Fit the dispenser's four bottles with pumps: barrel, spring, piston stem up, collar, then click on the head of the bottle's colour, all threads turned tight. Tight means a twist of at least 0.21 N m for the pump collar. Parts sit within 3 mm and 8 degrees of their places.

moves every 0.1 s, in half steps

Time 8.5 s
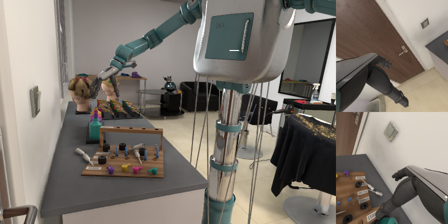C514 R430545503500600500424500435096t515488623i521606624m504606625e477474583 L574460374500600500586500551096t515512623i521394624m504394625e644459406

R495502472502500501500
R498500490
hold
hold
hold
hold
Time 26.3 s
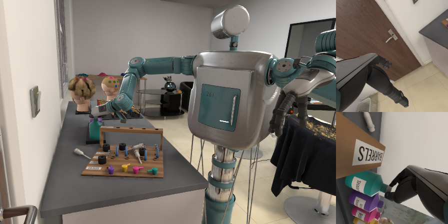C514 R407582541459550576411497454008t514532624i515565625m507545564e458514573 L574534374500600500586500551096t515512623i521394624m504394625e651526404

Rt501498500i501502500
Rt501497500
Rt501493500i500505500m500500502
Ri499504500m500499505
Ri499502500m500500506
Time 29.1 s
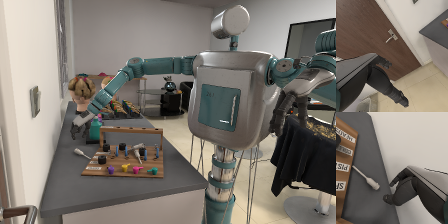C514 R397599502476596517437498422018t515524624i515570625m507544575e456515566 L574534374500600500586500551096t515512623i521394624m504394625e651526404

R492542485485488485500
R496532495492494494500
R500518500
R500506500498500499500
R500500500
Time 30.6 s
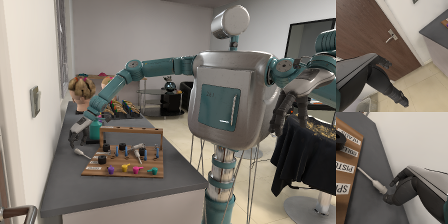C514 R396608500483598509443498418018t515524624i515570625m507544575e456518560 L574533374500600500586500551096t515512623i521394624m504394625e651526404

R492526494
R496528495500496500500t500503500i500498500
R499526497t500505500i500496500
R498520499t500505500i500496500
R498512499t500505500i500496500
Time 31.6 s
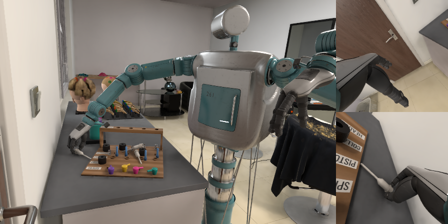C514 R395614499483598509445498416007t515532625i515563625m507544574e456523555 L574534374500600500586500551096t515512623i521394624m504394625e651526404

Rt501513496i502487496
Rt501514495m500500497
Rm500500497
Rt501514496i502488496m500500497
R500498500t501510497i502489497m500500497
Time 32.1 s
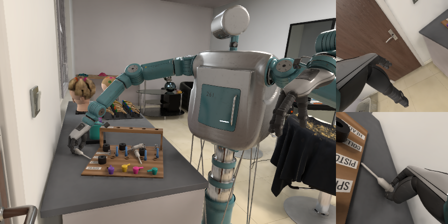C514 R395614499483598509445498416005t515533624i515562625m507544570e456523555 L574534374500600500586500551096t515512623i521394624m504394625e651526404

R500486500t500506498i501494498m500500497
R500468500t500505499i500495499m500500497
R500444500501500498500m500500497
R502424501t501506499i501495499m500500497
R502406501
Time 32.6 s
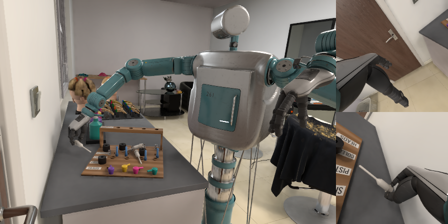C514 R395603499484598509445498416006t515532624i515563625m507544565e455516560 L574534374500600500586500551096t515512623i521394624m504394625e651526404

R500398500
R501396498i501494498
R503398499t501507498i501493498
R500404500m500501499e505464525
R500416500e506466519
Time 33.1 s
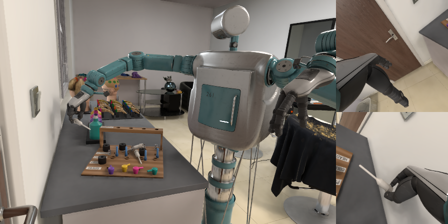C514 R395574499483598509445498416006t516532624i516562625m507545563e456505570 L574534374500600500586500551096t515512623i521394624m504394625e651526404

R500438500
R500460500
R500482500
hold
hold
hold
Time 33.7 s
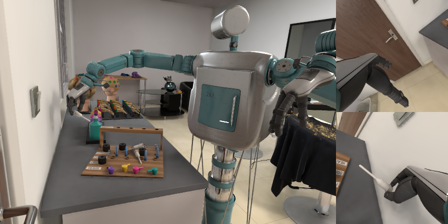C514 R395566499484598509445498416007t516532624i516562625m507545563e457502572 L574534374500600500586500551096t515512623i521394624m504394625e651526404

B500499500
B497493497
B491483491
B485471485
B480460480
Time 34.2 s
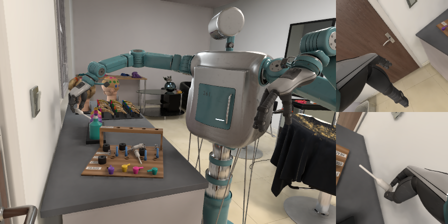C514 R392566515484598510442499418007t516532624i516562625m507545563e456502582 L566534384500600500588500548096t515512623i521394624m504394625e645526409

B476452477
B473448475
B472447474
B473448474
B476453476
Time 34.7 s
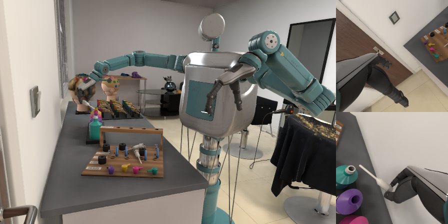C514 R382566565485598511435498424007t516532624i516562625m507545563e453502624 L543533418500600500592500540096t515512623i521394624m504394625e625526434

B480460480
B485470485
B490481490
B496492496
hold
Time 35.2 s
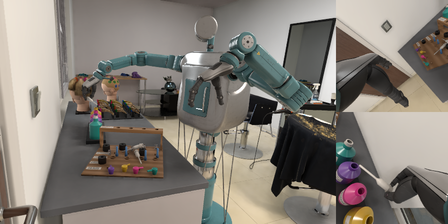C514 R380566586485598511432498427007t516532624i516562625m507545563e453502647 L534533432500600500593500536096t515512623i521394624m504394625e616526448

hold
hold
hold
hold
hold
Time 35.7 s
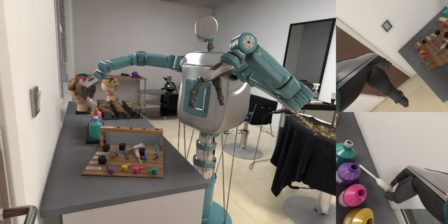C514 R380566585485598511432498427007t516532624i516562625m507545563e453502646 L535533432500600500593500536096t515512623i521394624m504394625e616526447

hold
R501486498502500501500
R504474497504498505500
R513472489509494514500
R519478481515492522500
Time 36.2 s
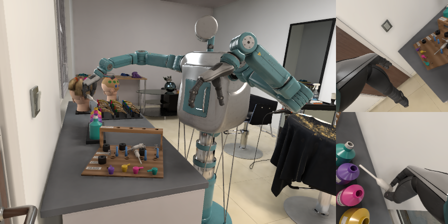C514 R381562584481597514433498426007t516532624i516562625m507545563e454501647 L535534432500600500593500536096t515512623i521394624m504394625e616526447

R523484478520490527500
R521488477521488529500
R521490477521488529500
R523488478519488528500
R523488478519490528500
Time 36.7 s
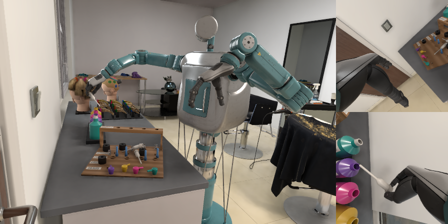C514 R387557578452583529443496418007t516532624i516562625m507545563e454500647 L535534432500600500593500536096t515512623i521394624m504394625e616526447

R522490480519490528500
R521490477518488530500e492494485
R520490479518488530500e496496486
R522490480518490530500e494502486
R522492480515490531500e493506487
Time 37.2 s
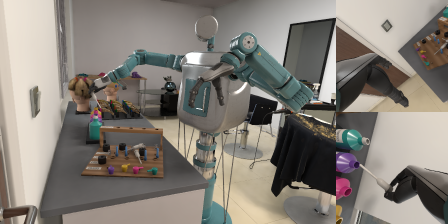C514 R391554572429560536453496412007t516532624i516562625m507545563e453500644 L535533432500600500593500536096t515512623i521394624m504394625e616526447

R520490479515490531500e492506485
R520492479515488531500e493506480
R520490479514488533500e493508480
R521490482513490532500e493520483
R521494482513490532500e493526483
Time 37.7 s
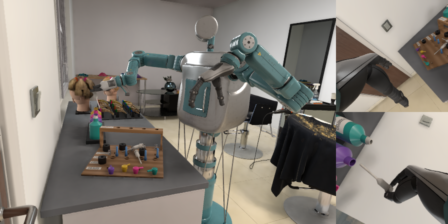C514 R396550567412532534463495407007t516532624i516562625m507545563e451503639 L535533432500600500593500536096t515512623i521394624m504394625e616526447

R519492481513488532500e494518486
R518496483513488532500e494520481
R515502485512490533500e495526488
R511516492512490533500e498540487
R506530497510490532500e500548496
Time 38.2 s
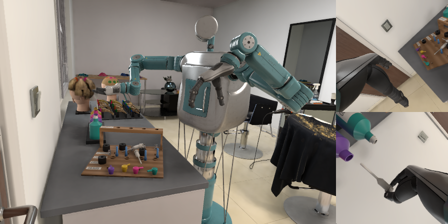C514 R400550563403501526474497404007t516532624i516562625m507545563e449510636 L535534432500600500593500536096t515512623i521394624m504394625e616526447

R503534499507490524500e503546495
R500532500503494515500e502532496
R500518500501496507500
R500508500501498503500
R500500500
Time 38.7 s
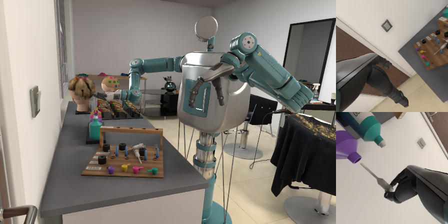C514 R400555563403490522478497402007t516532624i516562625m507545563e450517635 L535534432500600500593500536096t515512623i521394624m504394625e616526447

hold
hold
hold
R500514500
R497528501499502502500
R498544499
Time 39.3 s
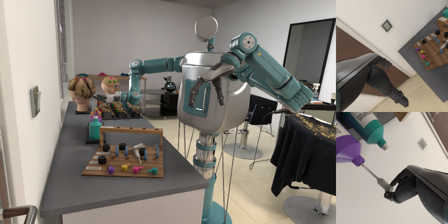C514 R400559563403489523478496403007t516532624i516562625m507545563e449519633 L535534432500600500593500536096t515512623i521394624m504394625e616526447

R500554500
R502560501
R499560502e502528476
R500552500e502524476
R500542500t501508498e503522481
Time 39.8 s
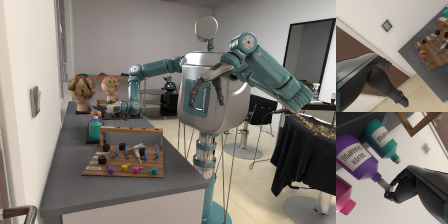C514 R400573563403489523478496403007t516532624i516562625m507545563e450527627 L535534432500600500593500536096t515512623i521394624m504394625e616526447

R500538500t501509497i501493498e504522484
R500536500e504520484
R500534500t500506498i500495498
R500528500t500505499
R502516501i501495499m500500501
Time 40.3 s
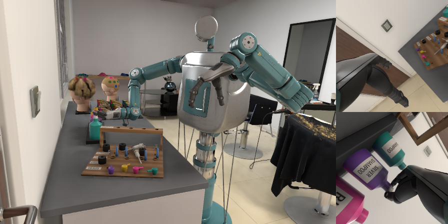C514 R400582563403489523478496403007t516533624i515564625m507545563e451532624 L535534431500600500593500536096t515512623i521394624m504394625e616526447

Ri501494499
Rt500506498i501492498
Rt501508498i501490498
Rt501506498i501492498m500500499
Rt500502500i500498500m500500499
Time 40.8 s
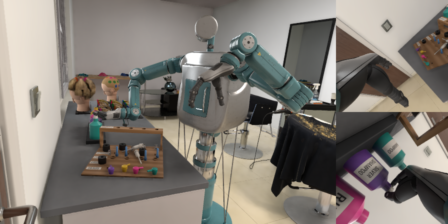C514 R400583563403489523478496403006t515533624i515564625m507545563e451532623 L535534432500600500593500536096t515512623i521394624m504394625e616526447

Rt500499500i500501500m500500501
Rt500498500i500502500m500500501
R500500500t500498500i500502500
Rt500497500i500502500
Rt500493500i500505500m500500501
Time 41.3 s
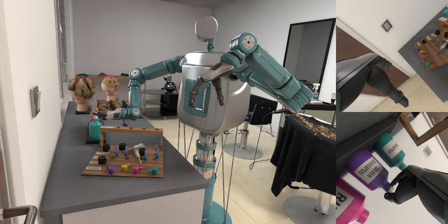C514 R400583563403489523478496403012t515530624i515567626m507545564e451532623 L535534432500600500593500536096t515512623i521394624m504394625e616526447

Ri500504500m500499505
Ri500502500m499500506
Rm499500506
Rm500500502
Rm500500502
Rm500500502
hold
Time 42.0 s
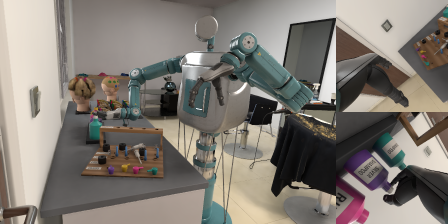C514 R400583563403489523478496403018t515525624i515570626m506544572e451532623 L535534432500600500593500536096t515512623i521394624m504394625e616526447

Rm500500502
R500498500
R501486498498500499500
R504470493497500496500t500502500i500496499m500499501
R513462475497500485500
R525460457495498472500t501506499i501492498m500500499
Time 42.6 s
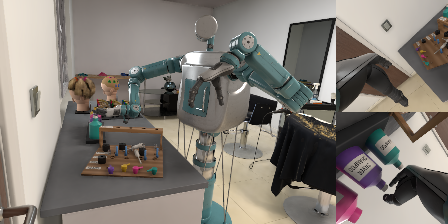C514 R401578561403495523477496403015t515526624i515568625m506543574e450529625 L535533432500600500593500536096t515512623i521394624m504394625e616526447

R532462445493498467500t501500500i500500501m500500501e489464492
R531466442491500466500t500504499i500497499m500500499e489466483
R532468440492500464500t500499501i500501501m500500501e491470479
R532470440492498464500t500502500i500497500e493472480
R533472443492498464500t501507499i501493499m500500498e493474478
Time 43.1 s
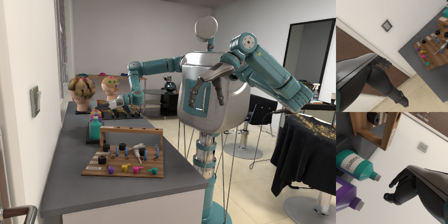C514 R410570545406527521477496403011t515528624i516565625m507543574e448521621 L535534432500600500593500536096t515512623i521394624m504394625e616526447

R531478442492498464500t500500501i499500500m500500501e495478472
R531486442492498464500t499498501m500500501e496482469
R528492444490500463500e498486470
R528502447490500463500i500502500e499492472
R528510447492498464500i500501500e501496469
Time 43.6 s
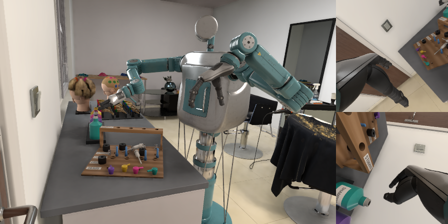C514 R417567531419556517477495403010t515529625i515564625m507544574e447517613 L535534432500600500593500536096t515512623i521394624m504394625e616526447

R526516448492498464500e502502471
R525522450490498463500e503502470
R525532450490498463500
R522536451491498466500
R523542453492498464500
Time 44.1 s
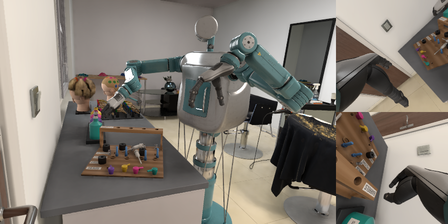C514 R426576515444582510476495403011t515529625i515565625m507544575e448518604 L535534432500600500593500536096t515512623i521394624m504394625e616526447

R522544455490498463500
R522544455490498463500
R522546455492498464500
R521544452491500466500
R521546452489500465500
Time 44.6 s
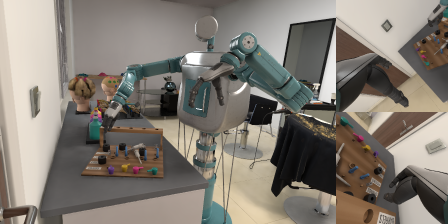C514 R433588502475597502476495403011t515529625i515565625m507544575e451525596 L535534432500600500593500536096t515512623i521394624m504394625e616526447

R518554462491498466500
R512558473492498468500
R506552485493500478500
R500538496497500489500e510518490
R499520502e505506496
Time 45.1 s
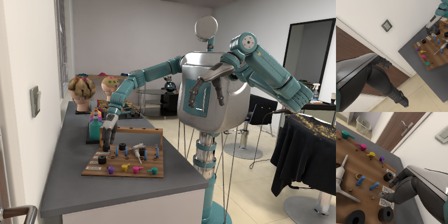C514 R436602496498600495475495403011t515529625i515565625m507544575e455532589 L535534432500600500593500536096t515512623i521394624m504394625e616526447

R500506500498500499500e501500498
hold
R500500500500500500500
hold
hold
R500510500
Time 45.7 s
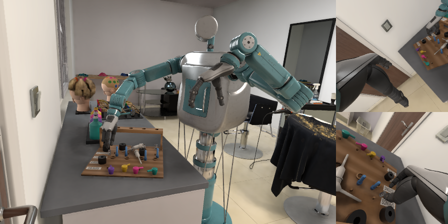C514 R436603496498600495475495403011t515529625i515565625m507544575e455532589 L535534432500600500593500536096t515512623i521394624m504394625e616526447

R500520500
R500526500
R500526500t500504499i500498500
R500524500t500507499i500496500
R500518500t500506500i500496500
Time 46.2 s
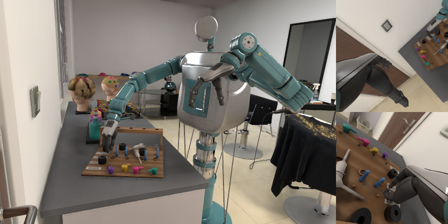C514 R436609496499600495475495403007t515532624i515563625m507544575e457536587 L535534432500600500593500536096t515512623i521394624m504394625e616526447

R500512500i500496500
Rt500503500i500496500
Rt500499500i500495500
Rt500503499i500497499m500500499
Rt501508498i501494498m500500497
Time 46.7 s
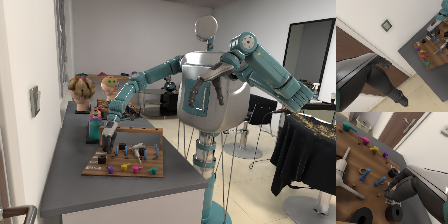C514 R436610496499600495475495403002t515534624i516559625m507544574e458536587 L535534432500600500593500536096t515512623i521394624m504394625e616526447

Rt501512496i501492496
Ri501492497m500500497
Rt501511497i501491497m500500497
Rm500500497
Rm500500497
